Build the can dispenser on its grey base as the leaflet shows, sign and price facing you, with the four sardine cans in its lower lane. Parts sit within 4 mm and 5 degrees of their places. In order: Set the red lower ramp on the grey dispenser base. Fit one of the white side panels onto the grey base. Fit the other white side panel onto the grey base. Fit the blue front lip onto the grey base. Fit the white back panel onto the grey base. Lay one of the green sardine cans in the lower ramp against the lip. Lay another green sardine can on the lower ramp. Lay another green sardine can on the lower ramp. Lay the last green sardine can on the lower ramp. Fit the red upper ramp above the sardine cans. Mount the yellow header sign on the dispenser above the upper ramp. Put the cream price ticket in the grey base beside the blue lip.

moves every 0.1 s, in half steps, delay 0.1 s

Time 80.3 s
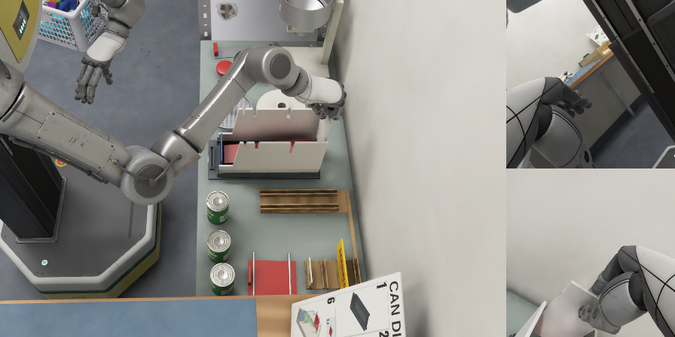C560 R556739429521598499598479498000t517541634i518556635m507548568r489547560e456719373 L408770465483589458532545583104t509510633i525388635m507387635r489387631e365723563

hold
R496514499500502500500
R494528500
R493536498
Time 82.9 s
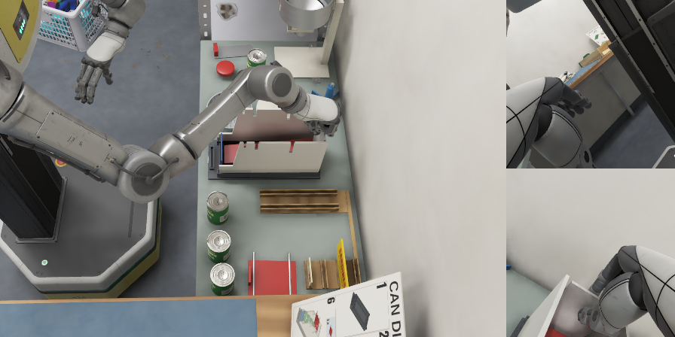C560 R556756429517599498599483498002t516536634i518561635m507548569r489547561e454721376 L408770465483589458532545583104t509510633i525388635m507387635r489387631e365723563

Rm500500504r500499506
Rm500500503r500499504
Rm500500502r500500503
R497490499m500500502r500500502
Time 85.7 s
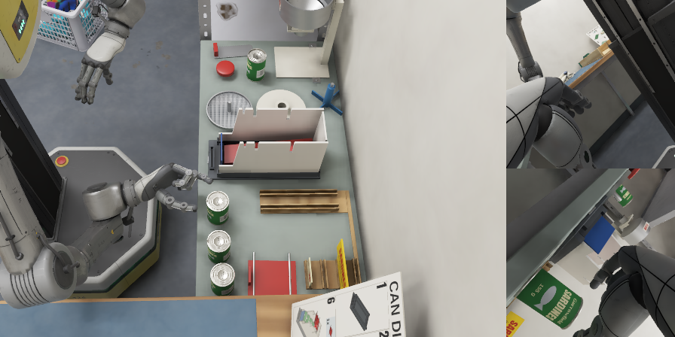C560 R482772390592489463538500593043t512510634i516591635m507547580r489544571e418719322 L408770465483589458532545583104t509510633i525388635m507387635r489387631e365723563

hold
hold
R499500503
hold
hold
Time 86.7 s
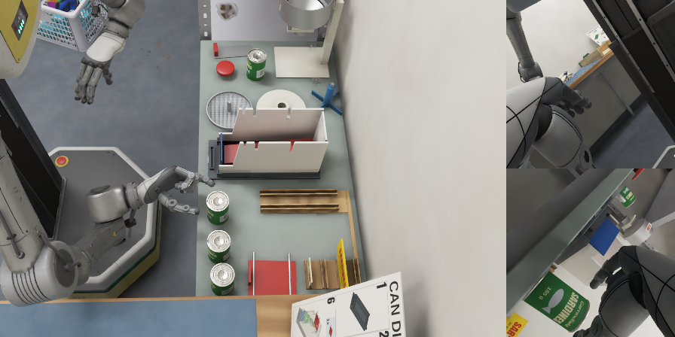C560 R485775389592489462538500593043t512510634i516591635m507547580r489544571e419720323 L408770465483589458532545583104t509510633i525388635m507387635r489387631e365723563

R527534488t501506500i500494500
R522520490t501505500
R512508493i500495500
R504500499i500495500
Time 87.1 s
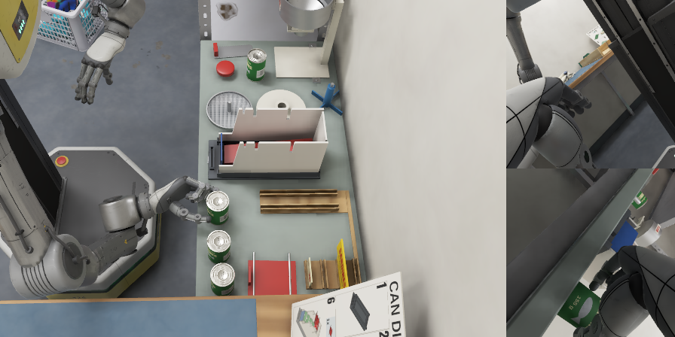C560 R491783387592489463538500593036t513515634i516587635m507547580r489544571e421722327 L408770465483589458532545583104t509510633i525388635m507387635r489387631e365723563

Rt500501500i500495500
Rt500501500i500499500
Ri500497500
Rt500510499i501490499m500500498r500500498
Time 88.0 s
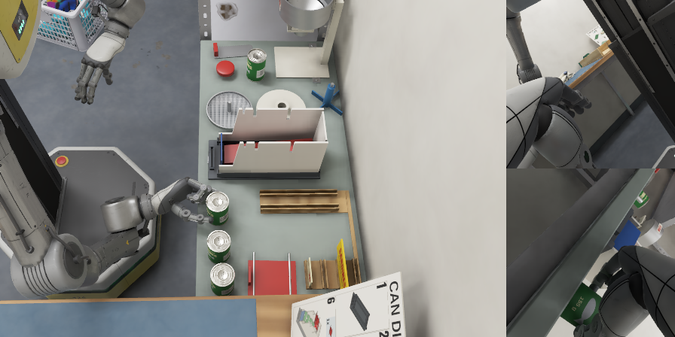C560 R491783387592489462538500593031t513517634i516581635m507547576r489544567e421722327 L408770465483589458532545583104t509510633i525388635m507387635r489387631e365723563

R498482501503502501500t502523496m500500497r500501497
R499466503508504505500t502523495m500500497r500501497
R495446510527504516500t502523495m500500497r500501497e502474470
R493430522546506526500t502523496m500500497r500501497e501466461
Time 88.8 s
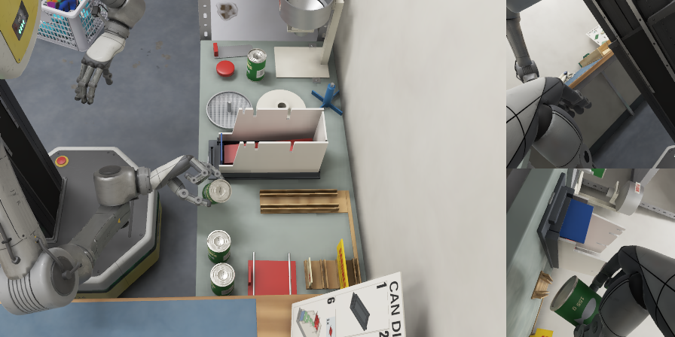C560 R490766393587531461547474584031t513517634i516581635m507548569r489546561e420713317 L408770465483589458532545583104t509510633i525388635m507387635r489387631e365723563

R517410558559516557500t501523496e533480498
R526412565552520560500t501523496e557488522
R532420571542528563500t501523496e587498551
R541428577535536566500t501523496e609502582
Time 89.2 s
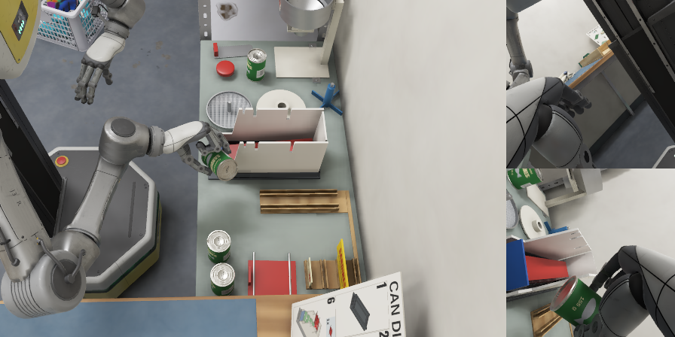C560 R493750405560577477569465563031t513517634i516581635m507549567r489546560e427708316 L408770465483589458532545583104t509510633i525388635m507387635r489387631e365723563

R548442578526546565500t501523496e617508615
R551454575518554560500t501523496e611510634
R545470565512558549500t501523496e587512632
R537486548507552538500t501523496
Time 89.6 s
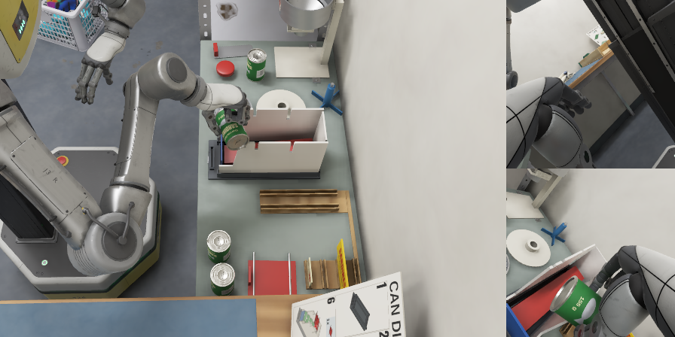C560 R501739421512598484595493532031t513517634i516581635m507549567r489546560e450709337 L409770465483589458532545583104t509510633i525388635m507387635r489387631e365723563

R524504525504536524500t501523496
R509516507504518511500t501523496
R501512497t501523496
Rt501523496
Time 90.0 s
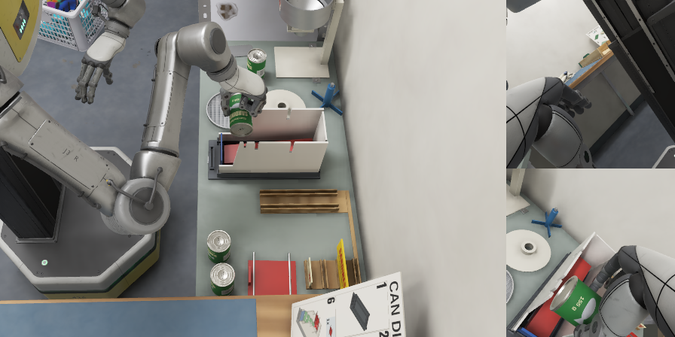C560 R506739428488599489599512506031t513517634i516581635m507549567r489546560e457712353 L408770465483589458532545583104t509510633i525388635m507387635r489387631e365723563

Rt501523496
Rt501523496
Rt501523496
R499506498498502501500t501523496
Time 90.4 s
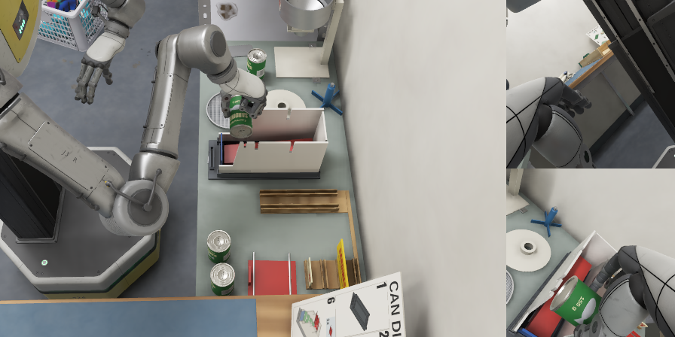C560 R506739428489599489599512505031t513517634i516581635m507549567r489546560e456712352 L408770465483589458532545583104t509510633i525388635m507387635r489387631e365723563

R499516498497502499500t501523496
R500526500t501523496
R498532501t501523496
R497542499t501523496
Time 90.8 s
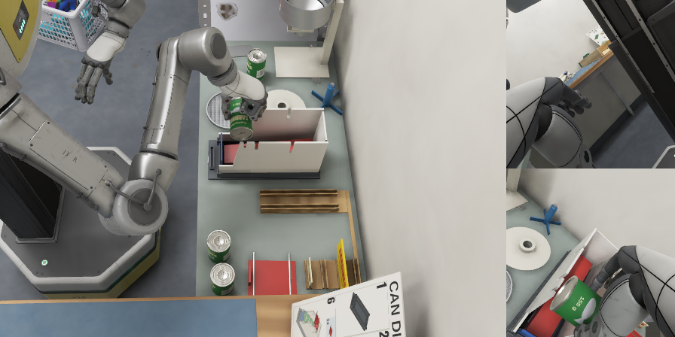C560 R506743428489599488599512504031t513517634i516581635m507549567r489546560e456713353 L408770465483589458532545583104t509510633i525388635m507387635r489387631e365723563

R497554499500500500500t501523496i503478495
R499566498t501523496e484516497
R499570498t501523496e482516498
R497572499t501523496e481518501
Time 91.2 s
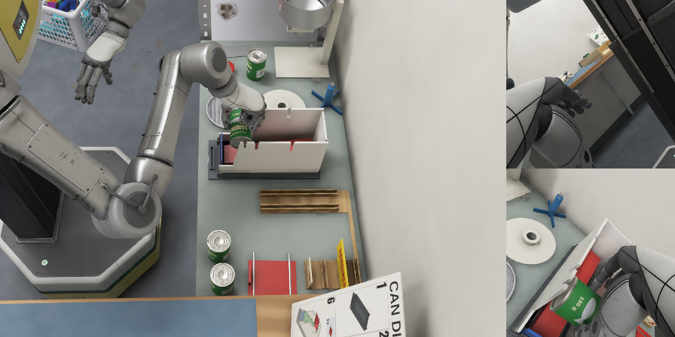C560 R506754428488599488599512504031t513517634i517581635m507549567r489546560e452717353 L408770465483589458532545583104t509510633i525388635m507387635r489387631e365723563

R497570499t501523496e480518503
R497560499t501523496
R499544498t501523496
R497532499t501523496
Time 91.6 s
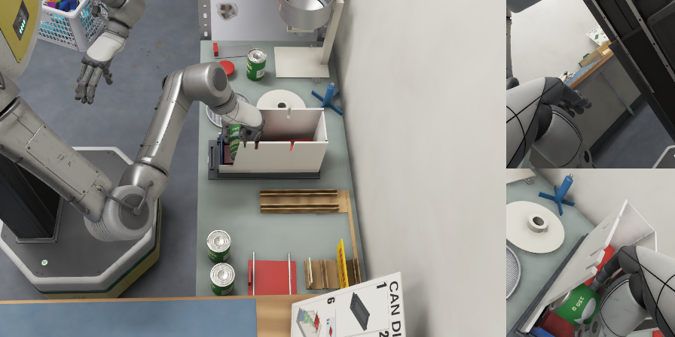C560 R506769428488599488599512504031t513517634i517581635m507549567r489546560e448720353 L408770465483589458532545583104t509510633i525388635m507387635r489387631e365723563

R497522499t500517497i501483496
R500510500t500506499i500494499
R502502499t500499500i500501500
R502500499
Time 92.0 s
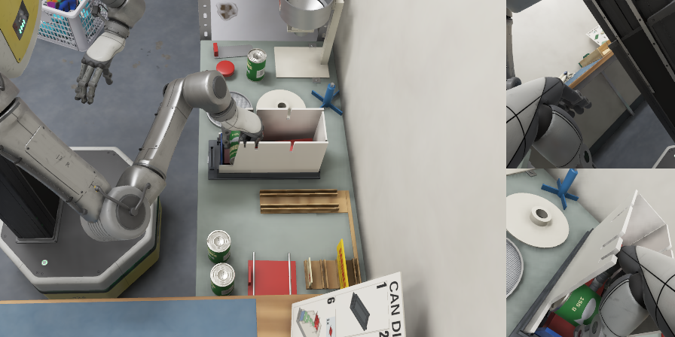C560 R506774428489599488599512504032t513516634i517580635m507549567r489546560e446722354 L408770465483589458532545583104t509510633i525388635m507387635r489387631e365723563

Ri500502500
Rt500501500
Rt500499500i500503500
Rt499497500i500506500m500499504r500499503
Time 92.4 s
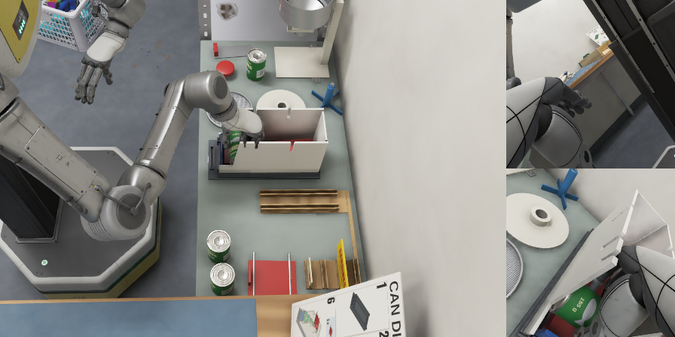C560 R507775428489599488599512504036t512513634i517583635m507549567r489546560e446722354 L408770465483589458532545583104t509510633i525388635m507387635r489387631e365723563

Rm500499506r500499506
R497488499t500499500m500500506r500499506
R497472499t500501500m500500507r500499506
R497460499m500500506r500499505
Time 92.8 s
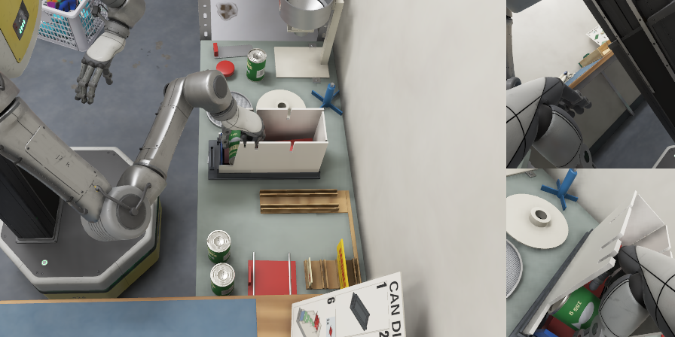C560 R507773428489599488599512504041t512511634i517588635m507548574r489545566e447722354 L408770465483589458532545583104t509510633i525388635m507387635r489387631e365723563

R499454498i499500500m500499505r500499504
R497436499t500501500r500499503e522478496
R499416498t500499500i500502500m500500502e530472495
R496406495495496498500t500498500i500503500m500500501e533468498
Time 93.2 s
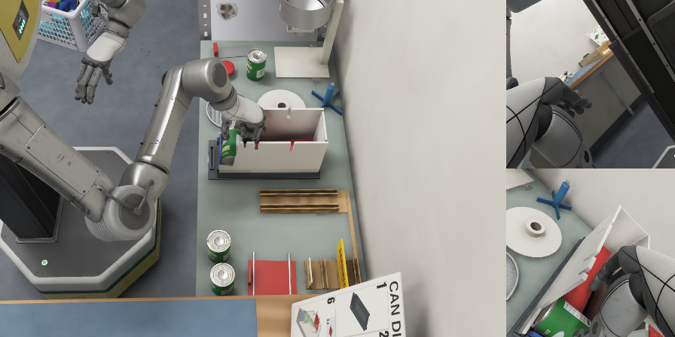C560 R507759428489599488599511504039t512512634i516589635m507547580r489543571e451718352 L408770465483589458532545583104t509510633i525388635m507387635r489387631e365723563

R492410490487492494500e533468498
R483428470472482482500
R471456445459470468500
R460482421448462462500
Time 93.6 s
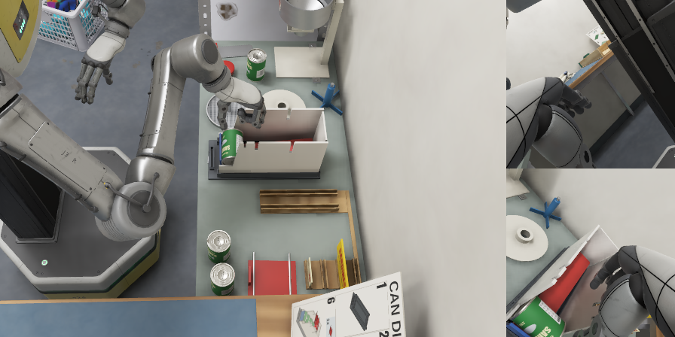C560 R504745422504595471599500516042t512510634i516591635m507547580r489543571e455711348 L408770465483589458532545583104t509510633i525388635m507387635r489387631e365723563

R453504406443462459500
R450522399442464457500e476468423
R450536397440464458500e471470426
R450550397438466459500e464478436
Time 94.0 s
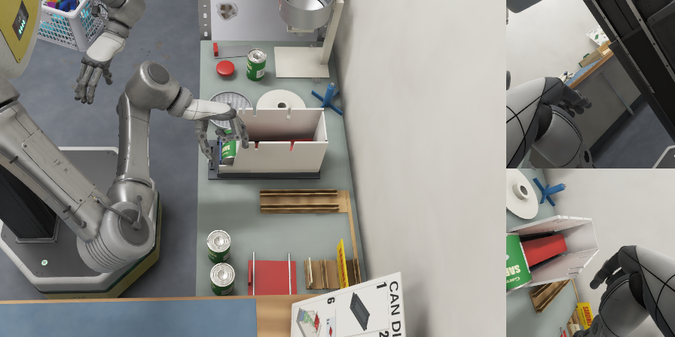C560 R497746403538574445590485541042t512510634i516591635m507547580r489543571e452706336 L408770465483589458532545583104t509510633i525388635m507387635r489387631e365723563

R450562397438470459500e460488449
R450572399436472459500e440512454
R454580402435474462500e419532459
R460582413436476466500e433534475
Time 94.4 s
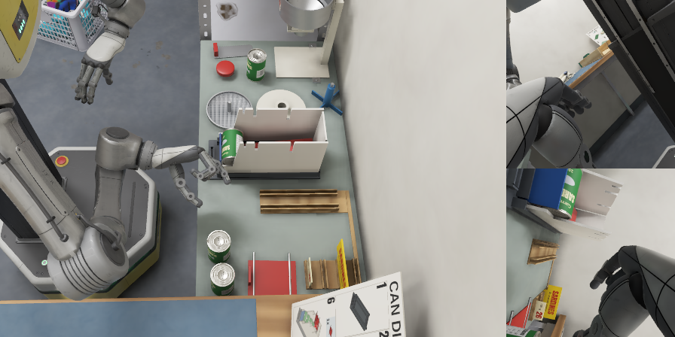C560 R489757382568529433573485567042t512510634i516591635m507547580r489543571e443704324 L408770465483589458532545583104t509510633i525388635m507387635r489387631e365723563

R470578430442478470500e465526498
R489562453458484479500
R503540473477492489500
R508520486490498497500
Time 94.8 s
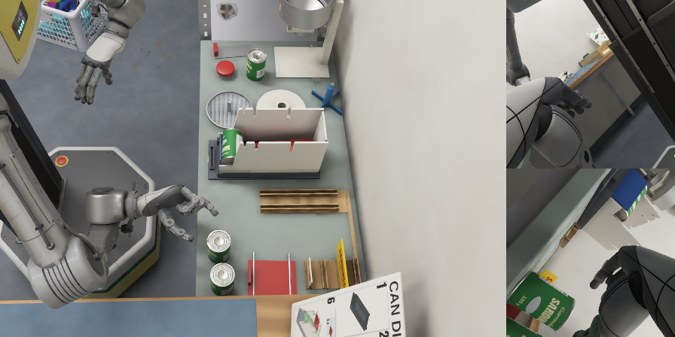C560 R485771369579490440560499580042t512510634i516591635m507547580r489543571e433711322 L408770465483589458532545583104t509510633i525388635m507387635r489387631e365723563

hold
hold
hold
R508516493500500500500
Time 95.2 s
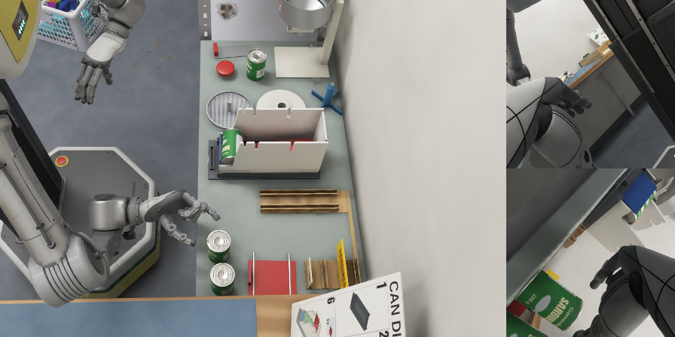C560 R486772368579490440561500580042t512510634i516591635m507547580r489543571e433711322 L408770465483589458532545583104t509510633i525388635m507387635r489387631e365723563

R518534485
R523544481
R525542480i500498500
R523532481t500503500i500495500
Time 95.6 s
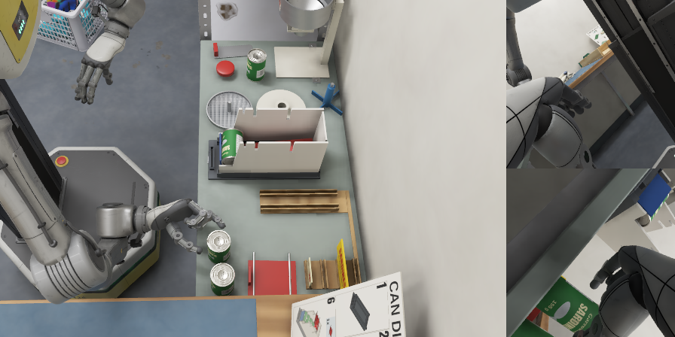C560 R490779365579489440561500580042t512510634i516591635m507547580r489543571e433713324 L408770465483589458532545583104t509510633i525388635m507387635r489387631e365723563

R520520484i500495500
Ri500495500
R503502497t500502500i500495500
Rt500502500i500495500
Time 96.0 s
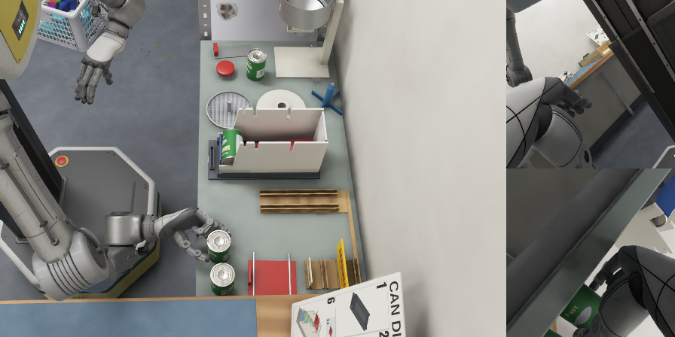C560 R493783362579489440561500580037t512513634i516585635m507547580r489543571e433715326 L408770465483589458532545583104t509510633i525388635m507387635r489387631e365723563

Rt500502500i500495500
Rt500502500i500501500
Rt500498500i500499500
Rt500506499i501492499m500500499r500500499
Rt501515498i502483497m500500496r500500497
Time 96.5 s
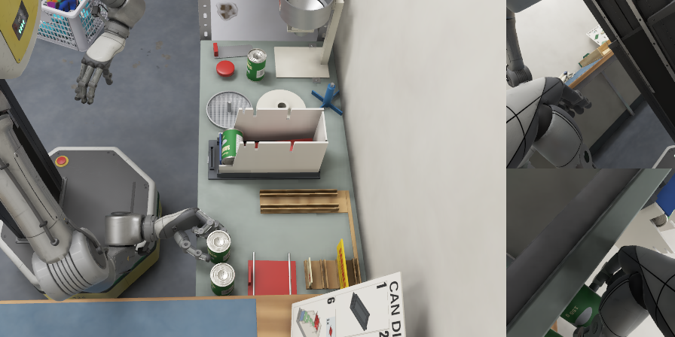C560 R494783362579489440561500580035t513514634i516583635m507547580r489543571e433715326 L408770465483589458532545583104t509510633i525388635m507387635r489387631e365723563

Rt501522497i502478495
Rt501521497m500500496r500500497
R498496501t501523496i502479495m500500497r500500497
R498482501t502523496m500500497r500500497e511488494
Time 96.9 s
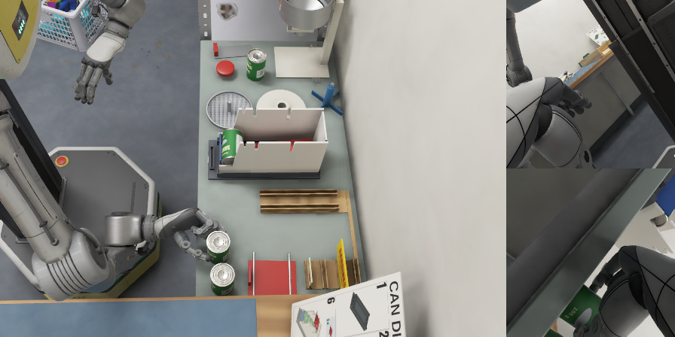C560 R494783362579490440561500580032t513515634i516579635m507547575r489543567e433715326 L408770465483589458532545583104t509510633i525388635m507387635r489387631e365723563

R499464503503502501500t501523496m500500497r500500497
R506438511511506507500t501522496m500500497r500501497
R515418524519508510500t501522496m500500497r500501497
R528400541529512515500t501522496m500500497r500501497e526448473
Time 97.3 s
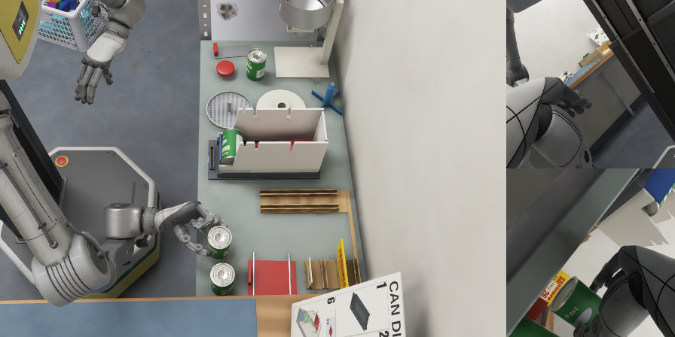C560 R494774364578496437563498578031t513516634i516579635m507547572r489544564e435710323 L408770465483589458532545583104t509510633i525388635m507387635r489387631e365723563

R537392561535516519500t501522496m500501497e536452487
R543394576541520524500t501522496r500501498e539466503
R544402584543520525500t501522496m500501498e540482517
R542408591544522527500t501522496m500501499r500502499e545494535
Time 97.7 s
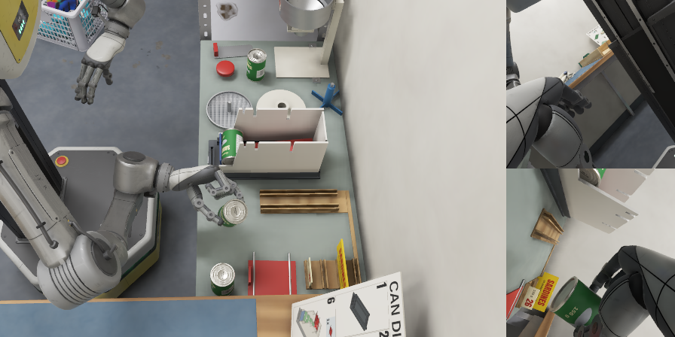C560 R502755376568525431573489567032t513516634i516579635m507548568r489545561e441701319 L408770465483589458532545583104t509510633i525388635m507387635r489387631e365723563

R541414596546524528500t501522496e551504552
R540422603550528531500t501522496e555512569
R538430605553530534500t501522496e555516582
R537438606555532535500t501522496e553518592
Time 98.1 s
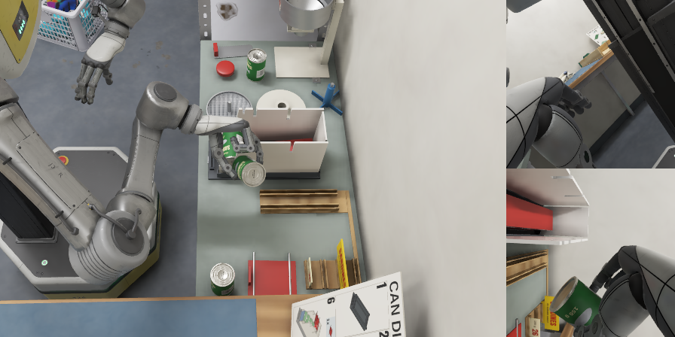C560 R511739397545562435587487547032t513516634i516579635m507549568r489547560e451701329 L408770465483589458532545583104t509510633i525388635m507387635r489387631e365723563

R534452605558534536500t501522496e546522596
R531468597561534538500t501522496e532526593
R527482586561534538500t501522496e518528583
R518504566552532532500t501522496e500532564
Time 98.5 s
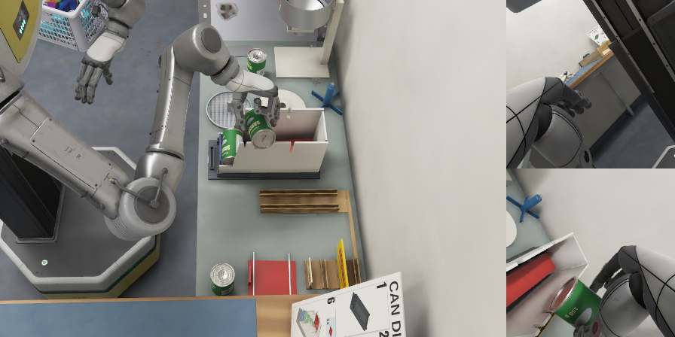C560 R517732419509592462598498520032t513516634i516579635m507549568r489547560e460706349 L408770465483589458532545583104t509510633i525388635m507387635r489387631e365723563

R512524545544526527500t500522496e487532541
R506534521529516515500t500522496
R501530504515508505500t500522496
R499518496504502501500t500522496
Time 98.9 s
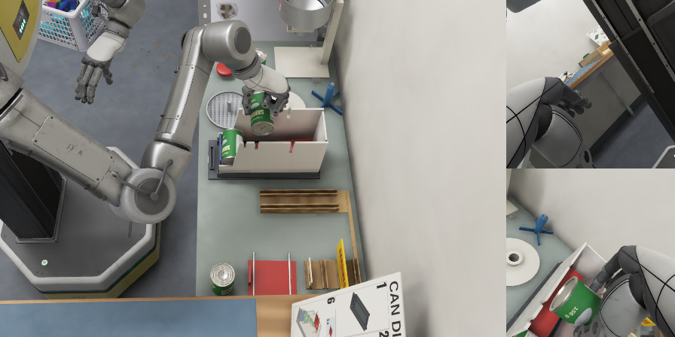C560 R518738429489599488599512506032t513516634i516579635m507549568r489547560e459712359 L408770465483589458532545583104t509510633i525388635m507387635r489387631e365723563

Rt500522496
Rt500522496
Rt500522496
Rt500522496
Rt500522496
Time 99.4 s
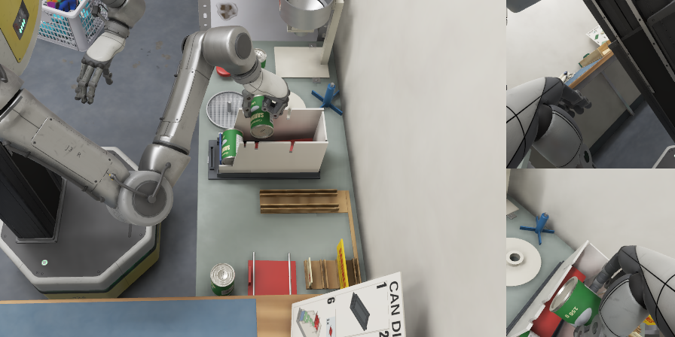C560 R518739428489599489599512505032t513516634i516579635m507549568r489547560e458713358 L408770465483589458532545583104t509510633i525388635m507387635r489387631e365723563

Rt500522496i503478495
R497496497t500522496
Rt500522496
Rt500522496
Rt500522496
Rt500522496
R500502500500502500500t500522496
R503510501498502501500t500522496
R503520501498502501500t500522496
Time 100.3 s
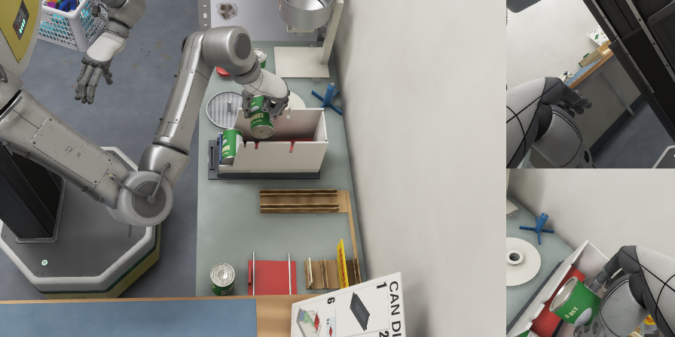C560 R518740428489599489599512505032t513516634i516579635m507549568r489547560e458713358 L408770465483589458532545583104t509510633i525388635m507387635r489387631e365723563

R502526499t500522496
R497534499t500522496
R497542499t500522496
R497554499t500522496
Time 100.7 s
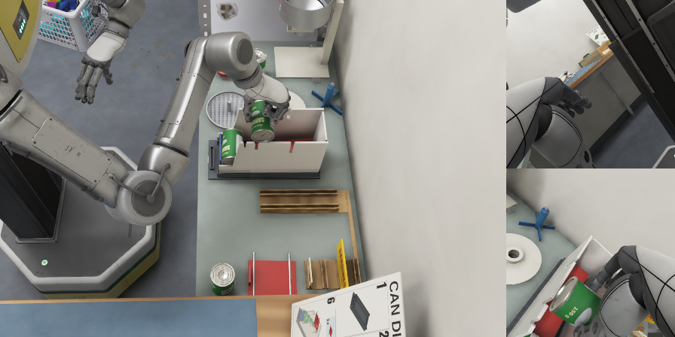C560 R519745429488599488599512504032t513516634i516579635m507549568r489547560e456715359 L408770465483589458532545583104t509510633i525388635m507387635r489387631e365723563

R499564498t500522496
R499570498t500522496e483516500
R497572499t500522496e483516500
R497564499t500522496e484516502
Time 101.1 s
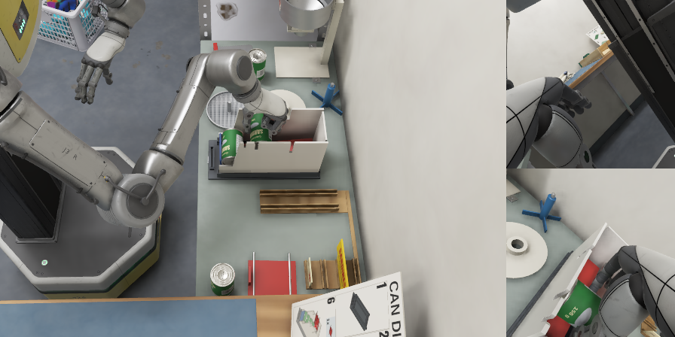C560 R519759429488599488599513504032t513516634i516579635m507549568r489547560e452719359 L408770465483589458532545583104t509510633i525388635m507387635r489387631e365723563

R497550499t500522496e487514505
R497536499t500522496e491510503
R497526499t499522496e493506505
R499516498t499511499i501489498e497504503
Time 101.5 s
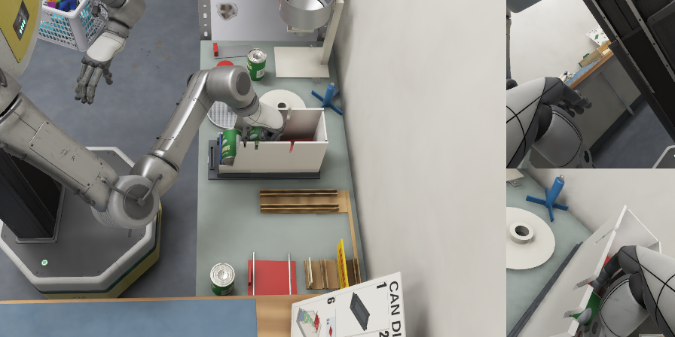C560 R519770429488599488599513504032t513516634i516579635m507549568r489547560e450722360 L408770465483589458532545583104t509510633i525388635m507387635r489387631e365723563

R502506499t500501500i500499500
Rt500499500i500501500
Ri500501500
Ri500501500
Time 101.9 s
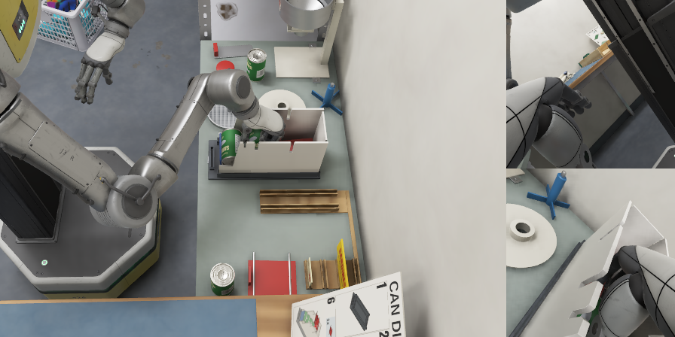C560 R519773429488599488599512504035t512513634i516580635m507549568r489547560e449722360 L408770465483589458532545583104t509510633i525388635m507387635r489387631e365723563

R499498498t500501500i500502500
Rt499497500i500505500m500500501
Ri500507500m500499506r500498505
R499490498r500497507
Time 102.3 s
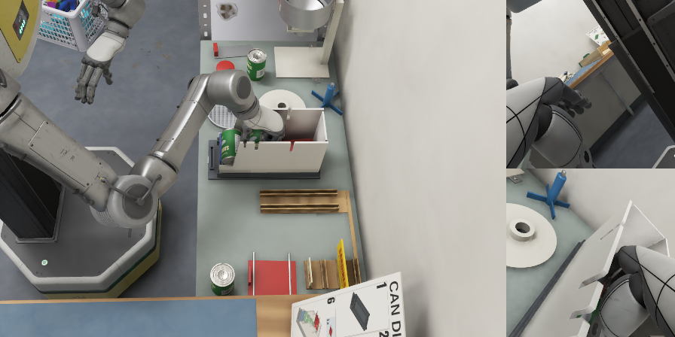C560 R519773429488599488599512504038t512512634i516583635m507549568r489547560e449722360 L408770465483589458532545583104t509510633i525388635m507387635r489387631e365723563

R499474498t500501500m500500506r500497507
R497460499m500500506r500499506
R497454499t500502500m500499506
R497440499t500502500r500500503
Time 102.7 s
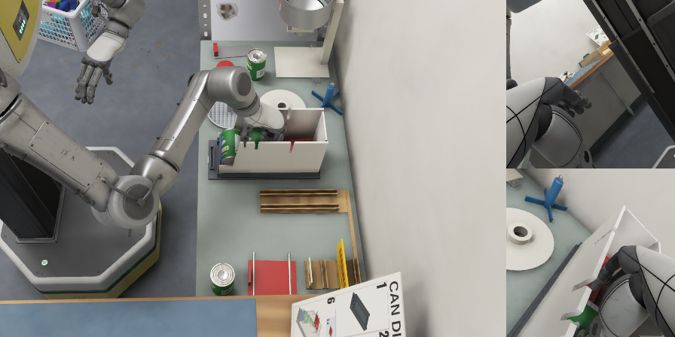C560 R520768429488599489599512504041t512510634i516588635m507548575r489543568e450721360 L408770465483589458532545583104t509510633i525388635m507387635r489387631e365723563

R498418501t500501500i500503500e526474497
R496408495495498498500t500499500i500504500m500500501
R493410488490494495500
R481430464481488490500i500501500
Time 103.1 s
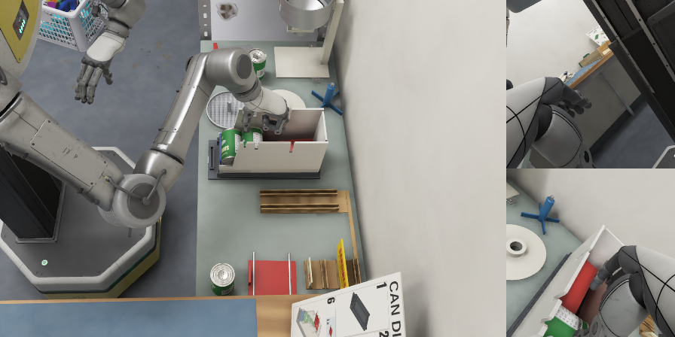C560 R519753428489599488599511504041t512512634i516590635m507547580r489543571e454717359 L408770465483589458532545583104t509510633i525388635m507387635r489387631e365723563

R467454433470482483500
R457486405461478476500e480478416
R450508393457476475500e467478404
R449526389455478476500e457480407
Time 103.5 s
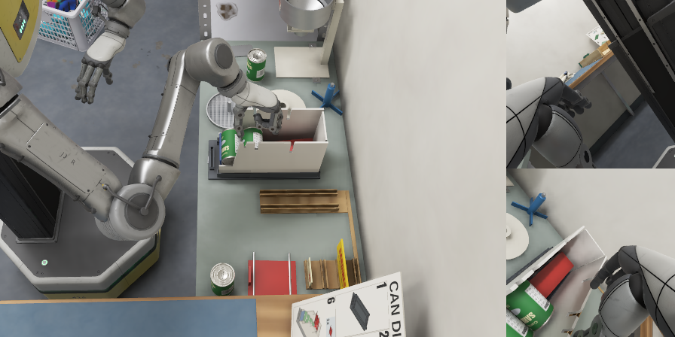C560 R514743416504595469599501515042t512511634i516592635m507547580r489543571e454712348 L408770465483589458532545583104t509510633i525388635m507387635r489387631e365723563

R449538389452482475500e452484415
R449546391448484474500e452486426
R450550393446486475500e452488439
R453554396444488476500e454492451
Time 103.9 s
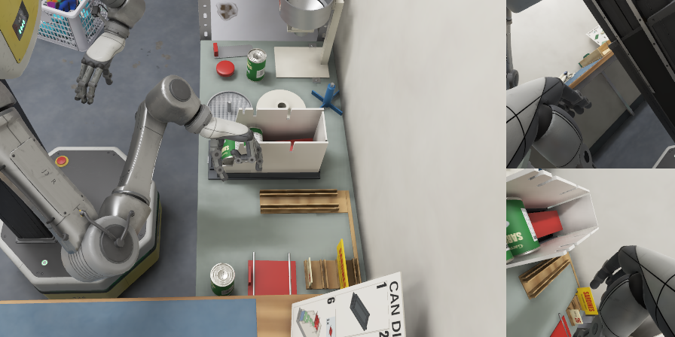C560 R505749392527576441595490530042t512511634i516592635m507547580r489543571e444709329 L408770465483589458532545583104t509510633i525388635m507387635r489387631e365723563

R453558396441488477500e458496462
R454564398434488477500e465504474
R459566398429488475500e465514487
R465562411432490476500e456530497
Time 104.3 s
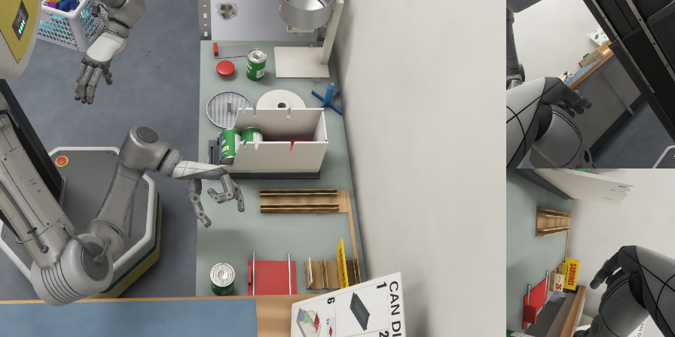C560 R496760369544540419589490544042t512511634i516592635m507547580r489543571e435708321 L408770465483589458532545583104t509510633i525388635m507387635r489387631e365723563

R474554429437490478500e449540506
R484542450452492486500e458534509
R495530468472494493500
R503518484490498497500
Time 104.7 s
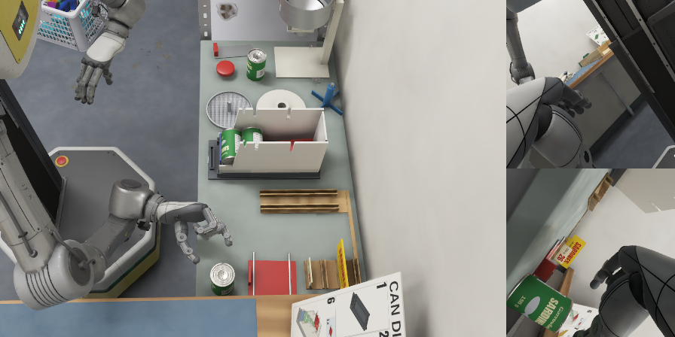C560 R491769353553494415585498553042t512510634i516592635m507547580r489543571e426714321 L408770465483589458532545583104t509510633i525388635m507387635r489387631e365723563

R502508495497500499500
hold
hold
hold
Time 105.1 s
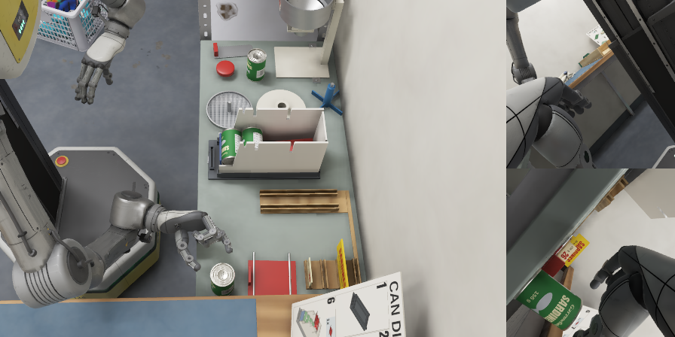C560 R492772351554489416584500554042t512511634i516592635m507547580r489543571e425716322 L408770465483589458532545583104t509510633i525388635m507387635r489387631e365723563

hold
R499498503
hold
hold
